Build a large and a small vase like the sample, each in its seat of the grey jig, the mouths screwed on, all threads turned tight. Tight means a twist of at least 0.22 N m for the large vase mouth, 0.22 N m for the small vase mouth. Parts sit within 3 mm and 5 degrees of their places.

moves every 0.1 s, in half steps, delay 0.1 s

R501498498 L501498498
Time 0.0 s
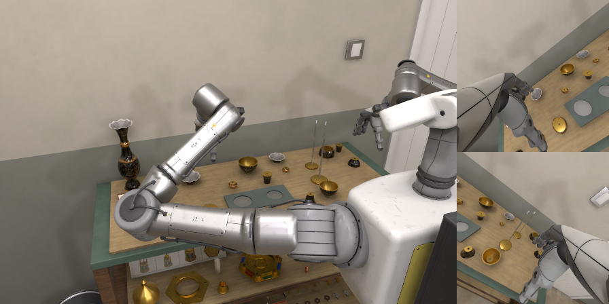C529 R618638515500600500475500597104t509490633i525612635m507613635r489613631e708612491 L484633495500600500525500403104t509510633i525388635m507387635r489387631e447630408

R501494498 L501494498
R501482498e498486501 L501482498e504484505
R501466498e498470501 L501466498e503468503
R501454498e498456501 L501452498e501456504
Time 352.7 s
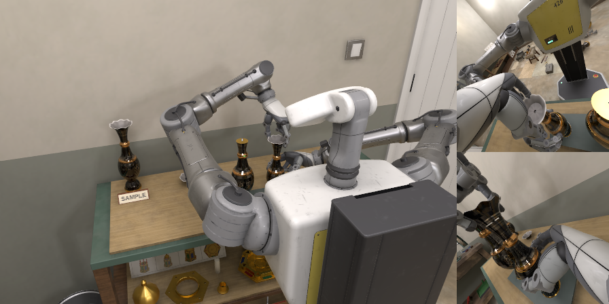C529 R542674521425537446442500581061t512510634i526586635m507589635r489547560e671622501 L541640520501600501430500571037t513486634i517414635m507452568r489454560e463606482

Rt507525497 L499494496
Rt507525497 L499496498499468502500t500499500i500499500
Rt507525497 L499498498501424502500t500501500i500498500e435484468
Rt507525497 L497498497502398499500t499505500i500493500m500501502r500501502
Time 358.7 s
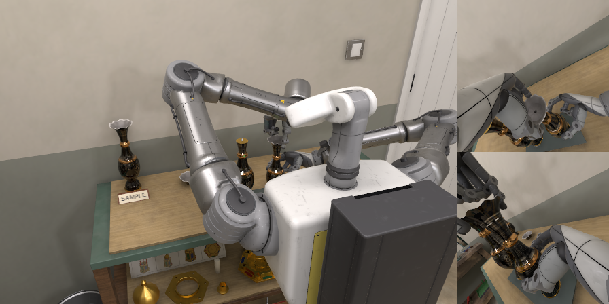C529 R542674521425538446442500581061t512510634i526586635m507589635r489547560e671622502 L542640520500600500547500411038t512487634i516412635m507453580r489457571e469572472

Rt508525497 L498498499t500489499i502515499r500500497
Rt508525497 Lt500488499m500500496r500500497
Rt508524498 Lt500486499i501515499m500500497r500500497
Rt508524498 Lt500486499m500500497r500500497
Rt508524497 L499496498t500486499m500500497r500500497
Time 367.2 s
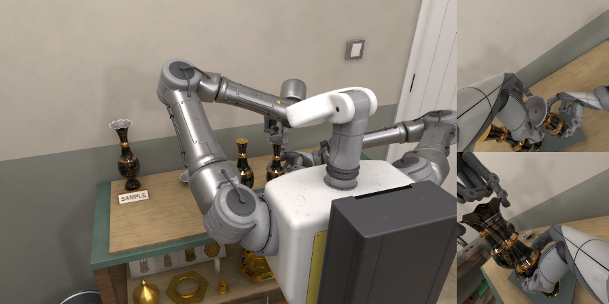C529 R542674521425537446442500581061t512510634i526586635m507590635r489547560e671622502 L542640520501600500541499409045t512491634i516408636m507453580r489457572e467570470

Rt508524498 Lt500499500i500502500
Rt508524497 L498498499t499495500i500507500m500500498r500500498
Rt508525497 Lt500489499i501513499m500500496r500500497
Rt508525497 Lt500487499r500500497
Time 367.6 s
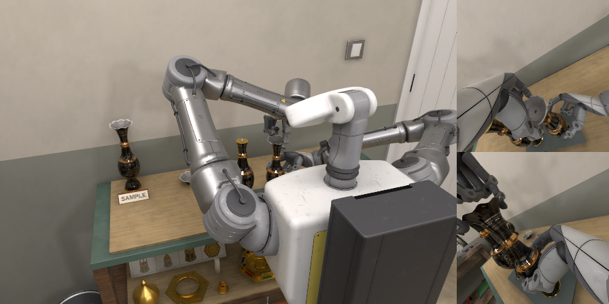C529 R542674521425538446442500581061t512510634i526586635m507589635r489547560e671622502 L542640520500600500546500411040t512488634i517411636m507453580r489457571e470568470

Rt508524498 Lt501485498i501514498m500500497r500500497
Rt508524498 L498500499500528500500t501486498i501514498m500500497r500500497
Rt508524498 L499500498500572500500t500486499m500500497r500500497
Rt508524498 L496500495501600498500t500486499m500500497r500500497e407542478
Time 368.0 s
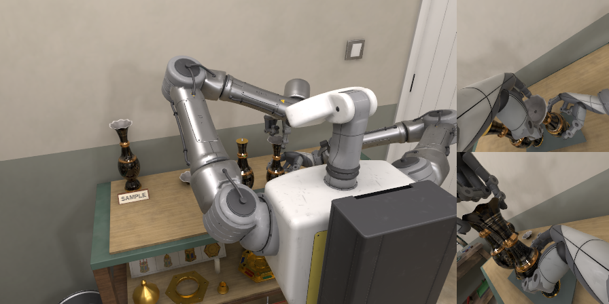C529 R542674521425537446442500581061t512510634i526586635m507590635r489547560e671622502 L542640520500600499539500408038t513487634i517414635m507453575r489457567e468569469

Rt508524498 L496500495501608498500t500486499m500500497r500499497
Rt508525497i497487498 L496500495499608498500t500485499m500500497r500499497
Rt508525497 L497500497499610498500t500486499m500500497r500499497
Rt508525497 L497498497501606498500t500486499m500500497r500499498
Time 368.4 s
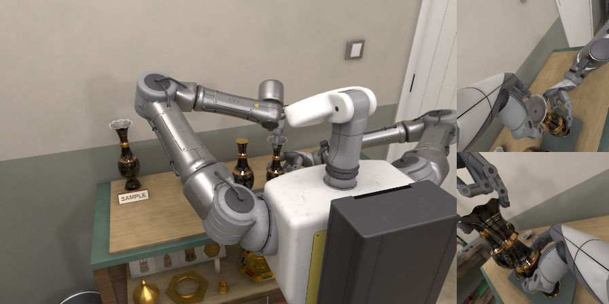C529 R542674521425538446442500581061t512510634i526586635m507589635r489547560e671622501 L541640519499600499464499407037t513486634i517414635m507453571r489456563e449578464

Rt508525498 L498498499501598496500t500487499m500499498
Rt508524498 L498498499499598496500t500487499m500499498r500498499e488570524
Rt508524498 L498498499499600498500t500487499
Rt508524498m499487498 L498498499499604498500t500487499
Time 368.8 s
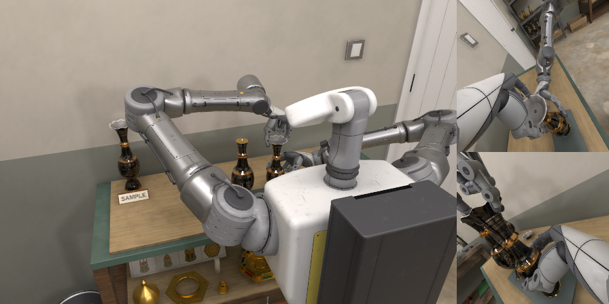C529 R542674521425538446442500581061t512510634i525586635m507590635r489547560e671622501 L541640519499600500410499457037t513486634i517414635m507452568r489454561e443588465

Rt508524498 L499496498498606499500t500487499
Rt508525498 L499498498498608499500t500487499
Rt508525498 L499498498498610499500t500487499
Rt508525498m499488498 L499496498498598499500t500491499i500508499e592522549
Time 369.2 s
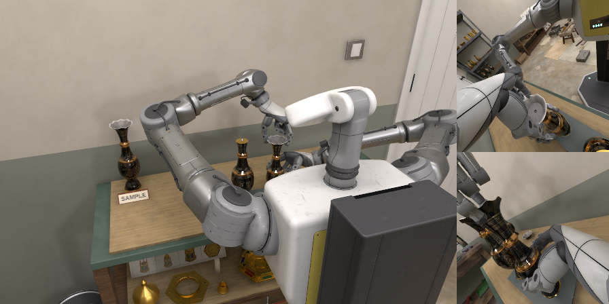C529 R542674521425538446442500581061t512510634i525586635m507589635r489547560e671622501 L541640519500600501406499533037t513486634i517414635m507452567r489453560e452603476

Rt508525498 L499496498498560501500t500498500i500502500
Rt508525497 L499496496499524502500t500501500i500499500
Rt508525497 L499494496498510501500
Rt508524498 L499494496498494501500t500501500
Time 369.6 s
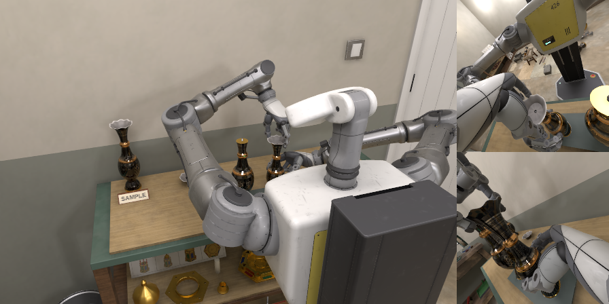C529 R542674521425537446442500581061t512510634i525586635m507589635r489547560e671622502 L541640519500600501431500573039t512487634i517413635m507452567r489453560e464605482

Rt508525498i499487499 L499496498500450500500i500499500
Rt508525498 L499498498500410500500t499502500i500497500e420484460
Rt508524497 L496498495500394500500t499507500i500491500m500501505r500502504
Rt507524497i498486498 L499498496502392499500t498510500i499488500m500501506r500501506e422456443
